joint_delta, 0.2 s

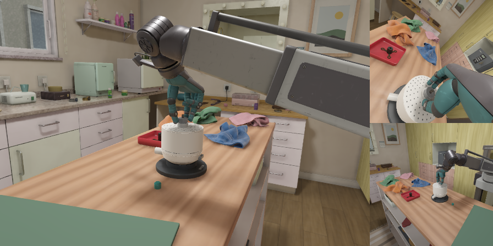R joints 7 105 160 -38 -108 90, 644 -188 149, 1 0 -100, -32 -95 0, 35, tips 14 22 122, 24 73 123, 7 72 123, -8 30 74, -18 32 65. Torso joints 554. Base. Camera 368 434 284, 39 -90 -22, -92 -40 3

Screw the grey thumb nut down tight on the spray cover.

R501505478506565405501t500499500m500500500r499501503l500501503 B500500500
